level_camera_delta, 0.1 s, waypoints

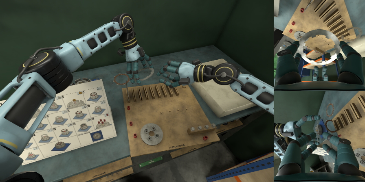R 109 369 403, -75 46 48, 40 89 -22, 15, tips 19 -15 131, 19 16 131, -19 16 131, -19 -15 131. L 24 406 452, 36 90 -23, 54 0 84, 99, tips 19 58 132, 19 -58 132, -19 -59 132, -19 58 132. Base. Head 10 50. Camera 644, 0 76 65, 100 0 0

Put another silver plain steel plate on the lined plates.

R470522504506492466501t500500500i500501500m500501500r500499500 L443506511505504506486t499490502i500516503m500517503r500484503 B500500500 E501500
